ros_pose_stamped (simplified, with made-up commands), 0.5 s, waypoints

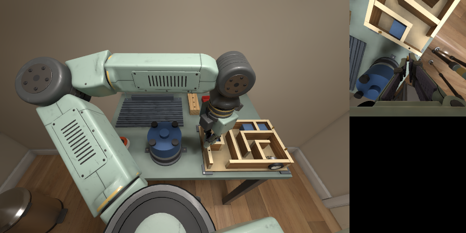R 441 -186 146, 0 1 -100, -96 -28 0, 4. Base. Head -14 49. Camera 232 -19 542, 64 -16 -75, -24 -97 0
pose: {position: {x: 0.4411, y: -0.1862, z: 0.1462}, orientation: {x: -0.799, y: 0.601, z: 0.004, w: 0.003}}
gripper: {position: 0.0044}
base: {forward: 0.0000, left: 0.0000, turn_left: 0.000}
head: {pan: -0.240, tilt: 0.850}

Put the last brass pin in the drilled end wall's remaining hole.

pose: {position: {x: 0.4399, y: -0.1990, z: 0.1168}, orientation: {x: -0.799, y: 0.601, z: 0.000, w: 0.000}}
gripper: {position: 0.0000}
base: {forward: -0.0002, left: 0.0000, turn_left: 0.000}
head: {pan: -0.239, tilt: 0.850}
